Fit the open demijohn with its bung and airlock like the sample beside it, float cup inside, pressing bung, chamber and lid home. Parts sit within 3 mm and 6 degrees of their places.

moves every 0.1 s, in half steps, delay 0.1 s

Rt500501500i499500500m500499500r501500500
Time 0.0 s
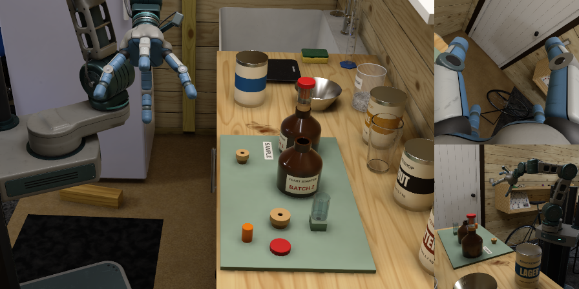C533 R470646517506546412400498492160t500407658i593500658m500593658r407500658e419622622

R503502511502496501500t500512500i488500500m500488500r512500500
R507508529506490501500
R512512554511484501500t500511499i489500499m500489499r511500499
R517516577517476502500t500510499i490500499m500490499r510500499
R522518589520470501500t500511500i489500500m500489500r511500500
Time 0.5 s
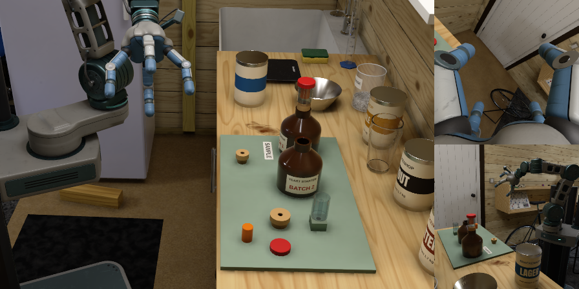C533 R473649528516553417402498480138t500422657i579500657m500579657r421500657e412623626

R523518592521468500500t500513500i488500500m500488500r512500500
R521520591521468500500t500513500i488500500m500488500r512500500
R521522591521468500500t500512500i488500500m500488500r512500500
R522524589519466499500t500512500i488500500m500488500r512500500
R523526588519466499500t500512500i488500500m500488500r512500500
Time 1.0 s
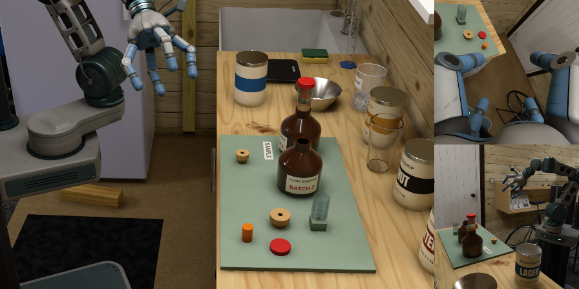C533 R479655553539565435412504452101t500441657i561500658m500561658r439500658e397629630

R523528588518464496500t500512500i488500500m500488500r512500500
R522530589515464492500t500512500i488500500m500488500r512500500
R521536588513464493500t500512500i488500500m500488500r512500500
R521540591511464497500t500511500i488500500m500488500r512500500
R525546588511466506500t500505500i488500500m500488500r512500500
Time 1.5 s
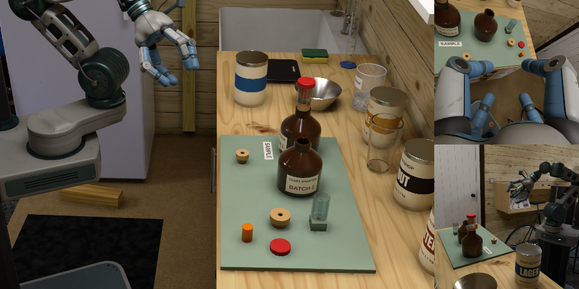C533 R485664577559570459433515428064t500460657i544500658m500544658r456500658e384640625

R526550587511468513500t500504500i494500500m500494500r506500500
R523556583510470519500t500501500i498500500m500498500r502500500
R521560575509470521500t500510497i488500496m500488496r512500496
R518552564507474517500t500502499i497500499m500497499r503500499
R514540546505480512500t500508498i486500496m500486496r514500496
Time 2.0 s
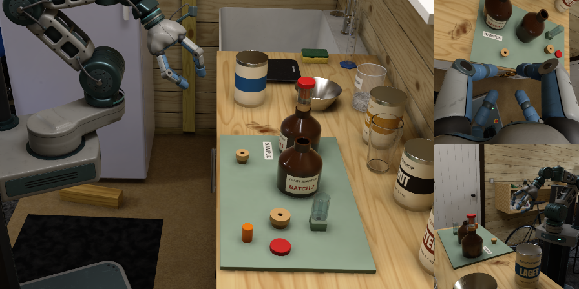C533 R491679599555581481452512413044t500469656i532500656m500532656r468500656e385637616

R507524529503488506500t500496502i504500502m500504502r496500502
R503510511
hold
hold
Rt500499500
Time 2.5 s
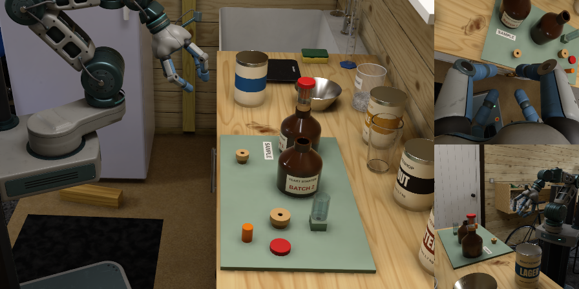C533 R492682603554583485456512411051t500465658i535500658m500535658r465500658e386636614

hold
B502500498
B511500489
B526499474
B539499461
B544498457
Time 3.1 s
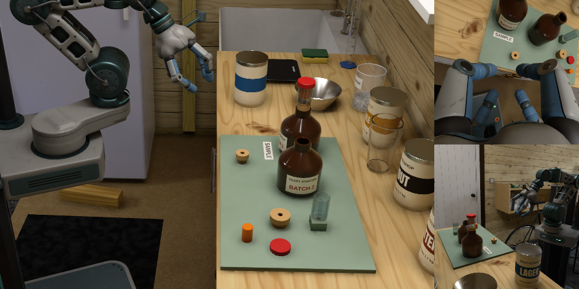C533 R500682600553583482452512413052t500464658i535500658m500535658r464500658e398636618

B540498460
B528499472
B512500491
R493496501
hold
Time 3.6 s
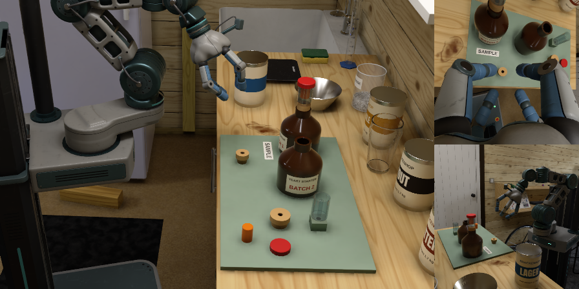C533 R516682593550583476443512419052t500464658i536500658m500535658r464500658e413636621

hold
hold
hold
hold
hold
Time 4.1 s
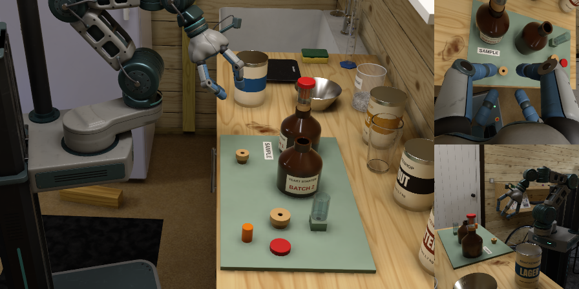C533 R515682593551583476443512419052t500464658i536500658m500535658r464500658e412636621

R504514493504500502500
R509530487509500505500
R520550475513500509500
R524562468515500515500
R520564472511500513500
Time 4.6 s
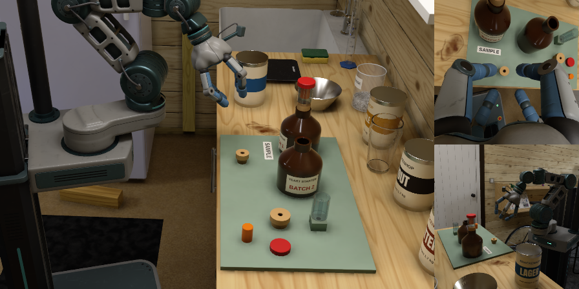C533 R518690590546587482442514420052t500464658i536500658m500536658r464500658e420634617

R513560480506502510500e554470518
R509558487504502509500e566460547
R509564491506502514500e581454528
R510568490507502520500e589456496
R510556490508502518500e579468484
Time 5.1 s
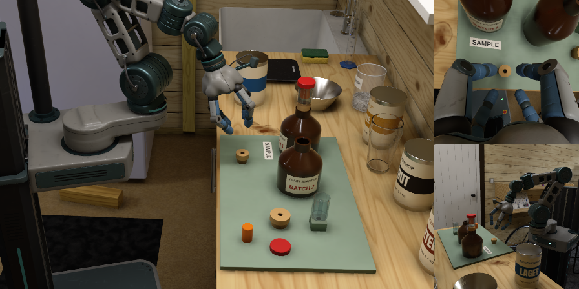C533 R521707585534593487439512422052t500464658i536500658m500536658r464500658e439623620

R507540495505502512500e559480487
R504520497502500505500e531490494
R500506500501500503500
hold
hold
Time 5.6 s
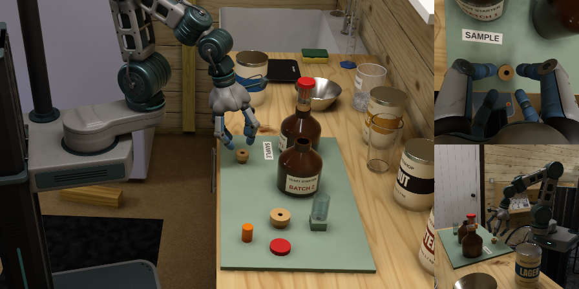C533 R523715584526596491437509423052t500464658i536500658m500536658r464500658e447621618

R504506497502500505500
R509512496506500514500
R515520492510500524500
R518526492512500529500
R514528496510500528500
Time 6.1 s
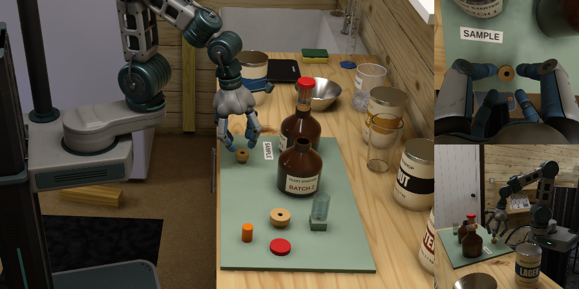C533 R524718583513599495436505423052t500464658i536500658m500536658r464500658e460619611

R508528498506500522500
R503526499503500511500
R500524500
R499514502
hold
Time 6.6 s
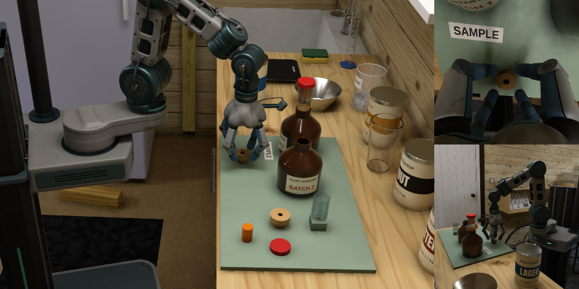C533 R526725583500600500436500423052t500464658i536500658m500536658r464500658e470620606

R500500500
hold
Rt500505500i494500500m500494500r506500500
hold
R501500498t500505500i494500500m500494500r506500500
Rt500505500i494500500m500494500r506500500
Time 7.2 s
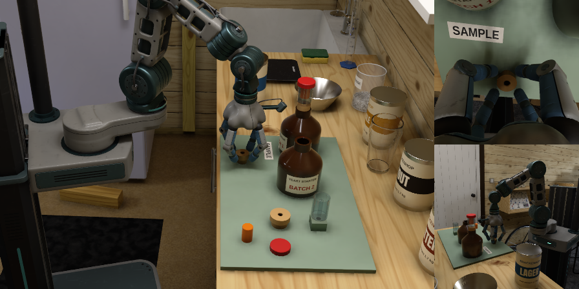C533 R526725583500600500436500423043t500468658i531500658m500531658r469500658e470620606

Rt500505500i494500500m500494500r506500500
Rt500505500i494500500m500494500r506500500
Rt500505500i494500500m500494500r506500500
Rt500501499i497500499m500498499r503500499
Rt500504498i493500497m500493497r507500497
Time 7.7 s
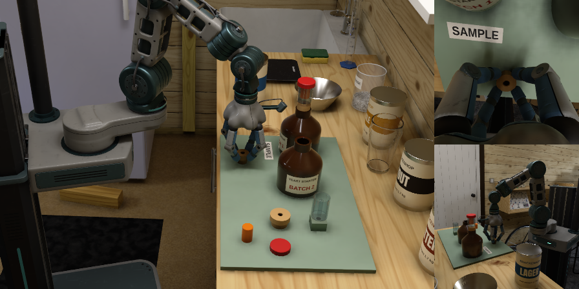C533 R526725583500600500436500423032t500474658i525500659m500525658r475500659e470620606

Rt500507496i488500494m500489494r512500494
R500498500
R500482500500500496500m500489495
R501462498497502489500t500506498
R504446497492502482500
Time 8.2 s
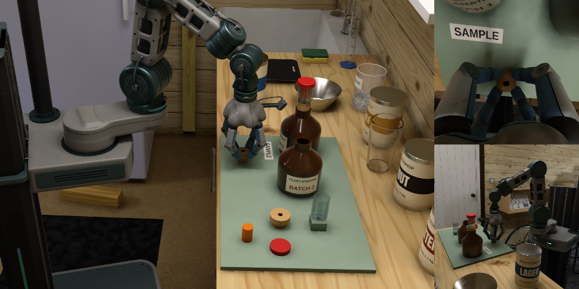C533 R526721583504600499436502423030t500475657i524500658m500524657r475500658e466620608

R507436495487502473500
R513434489486504467500
R517434484484504466500
R521436482484504466500
R528436478485504469500
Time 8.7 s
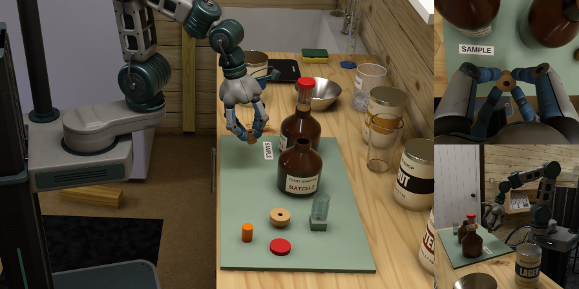C533 R531704579532594485435510425030t500475657i524500658m500524657r475500658e447621618

R538432468489506478500
R552428458495506488500
R563438450506506506500
R567454447512504520500
R559474454512502520500
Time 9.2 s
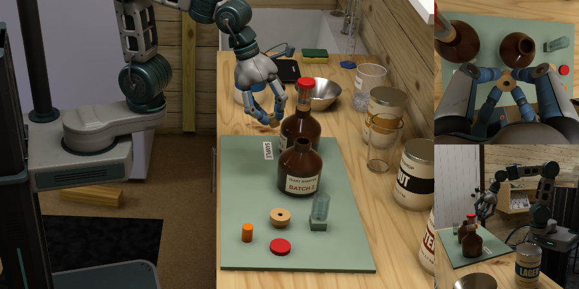C533 R545687568534592483432512428030t500475657i524500658m500524657r475500658e458619610

R545490467509502514500
R522496485505502507500
hold
hold
hold
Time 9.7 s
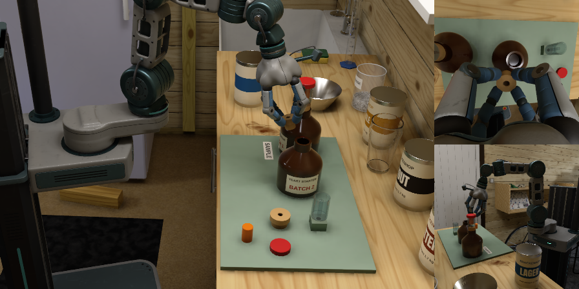C533 R550685564527595487430510429030t500475657i524500658m500524657r475500658e468620603

R507502495503500504500t500508497i487500494m500488495r514500494
R517502489506500510500t500511495i482500491m500483492r518500491
R529504479510500519500i481500491r519500491
R538504473512500525500m500482492
R539508469513500527500
